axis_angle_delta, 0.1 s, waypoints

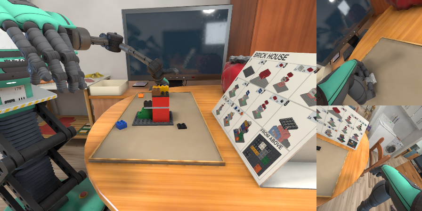R 498 -117 239, 0 0 -100, 100 -1 0, 96, tips 15 -12 123, 21 106 124, 4 107 126, -13 107 122, -28 104 102. L 426 546 10, -1 3 -100, 8 -100 -3, 8, tips 17 -29 106, 18 -62 108, 6 -44 74, -10 -41 66, -21 -39 59. Base. Camera 778 -288 287, -40 85 -34, 91 42 -3

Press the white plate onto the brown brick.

right position: 0.0 0.0 0.0; rotation: -0.84 0.37 0.40 0.2; thumb: 0.0 0.0 0.0; middle: 0.0 0.0 0.0; ring: 0.0 0.0 0.0
left position: -0.1 0.1 0.0; rotation: -0.60 -0.37 -0.71 0.7; gripper: 0.0; thumb: 0.1 -0.4 -0.2; index: 0.1 0.5 -0.2; middle: 0.0 0.0 -0.2; ring: 0.0 0.0 -0.3; little: 0.1 0.0 -0.3
base: 0.0 0.1 0.0
